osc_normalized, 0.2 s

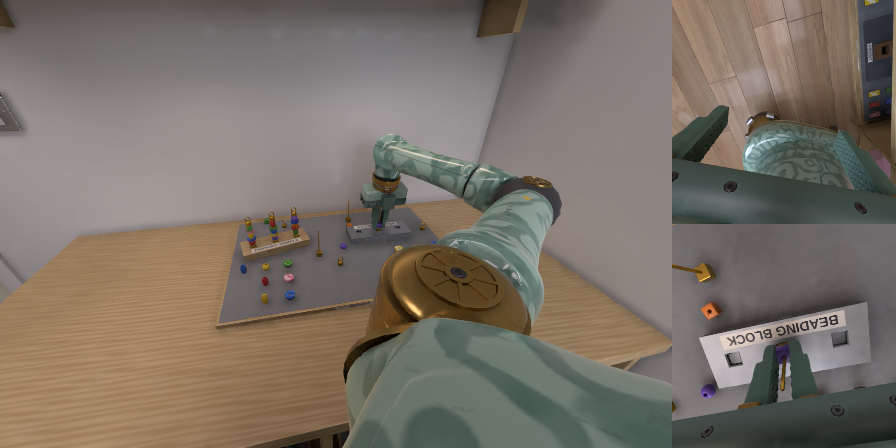R 201 -717 904, 6 -11 -99, -88 -48 0, 13. L 384 147 582, 0 0 -100, 0 -100 0, 110. Base. Head -74 32. Camera 140 -86 1285, 24 -82 -53, -96 -28 0

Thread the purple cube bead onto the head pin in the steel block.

[0.000, 0.000, 0.000, 0.000, 0.000, 0.000, 1.00, 0.000, 0.000, 0.000, 0.000, 0.000, 0.000, -1.00, 0.000, 0.000, 0.000, 0.000, 0.000]
